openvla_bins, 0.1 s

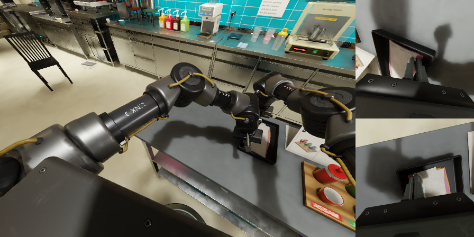R 454 5 733, 26 53 81, 84 29 -46, 2. L 354 126 628, 41 58 70, -80 -14 59, 8. Base. Head 20 49. Camera 592, 0 -66 -75

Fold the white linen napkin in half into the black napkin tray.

130 127 125 126 130 126 3 129 127 125 126 130 126 12 128 128 128 128 128
